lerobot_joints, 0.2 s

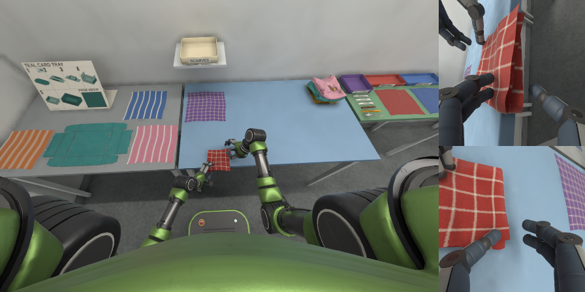R joints -5 1 97 25 -105 -8, 515 -73 799, 47 51 -72, 84 -2 54, 30, tips 0 -24 146, 12 23 147, -12 23 146. L joints -19 -23 103 20 -61 -13, 414 32 747, 73 -53 -44, -52 1 -86, 48, tips 0 33 146, 12 -33 147, -12 -32 146. Torso joints 621. Base. Camera 97 -3 1608, 48 -2 -88, -4 -100 0
{"right_j1.pos": -4.9, "right_j2.pos": 1.2, "right_j3.pos": 96.8, "right_j4.pos": 25.4, "right_j5.pos": -105.5, "right_j6.pos": -7.5, "right_grip.pos": 24, "right_thumb_x.pos": 0.0, "right_thumb_y.pos": -24.2, "right_thumb_z.pos": 145.7, "right_index_x.pos": 11.5, "right_index_y.pos": 22.9, "right_index_z.pos": 146.8, "right_middle_x.pos": -11.5, "right_middle_y.pos": 22.8, "right_middle_z.pos": 146.3, "left_j1.pos": -19.1, "left_j2.pos": -23.0, "left_j3.pos": 103.1, "left_j4.pos": 20.2, "left_j5.pos": -60.6, "left_j6.pos": -12.9, "left_grip.pos": 38, "left_thumb_x.pos": 0.0, "left_thumb_y.pos": 32.8, "left_thumb_z.pos": 145.9, "left_index_x.pos": 11.5, "left_index_y.pos": -32.8, "left_index_z.pos": 146.7, "left_middle_x.pos": -11.5, "left_middle_y.pos": -32.3, "left_middle_z.pos": 146.1, "t1.pos": 620.8, "forward.pos": 0.0, "left.pos": 0.0, "turn_left.pos": 0.0}

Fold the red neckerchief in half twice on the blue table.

{"right_j1.pos": -5.5, "right_j2.pos": 0.2, "right_j3.pos": 97.8, "right_j4.pos": 25.5, "right_j5.pos": -105.3, "right_j6.pos": -7.0, "right_grip.pos": 23, "right_thumb_x.pos": 0.0, "right_thumb_y.pos": -24.3, "right_thumb_z.pos": 145.8, "right_index_x.pos": 11.5, "right_index_y.pos": 22.8, "right_index_z.pos": 146.9, "right_middle_x.pos": -11.5, "right_middle_y.pos": 22.9, "right_middle_z.pos": 146.3, "left_j1.pos": -19.1, "left_j2.pos": -22.9, "left_j3.pos": 103.0, "left_j4.pos": 20.3, "left_j5.pos": -60.7, "left_j6.pos": -12.9, "left_grip.pos": 36, "left_thumb_x.pos": 0.0, "left_thumb_y.pos": 33.0, "left_thumb_z.pos": 145.9, "left_index_x.pos": 11.5, "left_index_y.pos": -32.9, "left_index_z.pos": 146.2, "left_middle_x.pos": -11.5, "left_middle_y.pos": -27.3, "left_middle_z.pos": 146.1, "t1.pos": 620.7, "forward.pos": 0.1, "left.pos": 0.0, "turn_left.pos": 0.0}
